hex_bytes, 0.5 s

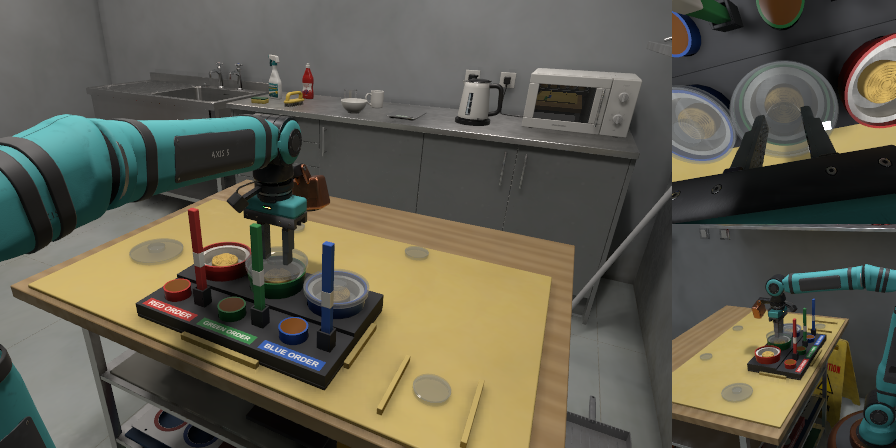R -105 412 769, 0 100 0, -89 0 46, 39. Camera 527, 1 41 91, 100 -2 0

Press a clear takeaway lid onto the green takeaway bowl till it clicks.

80980294F800800800AA5
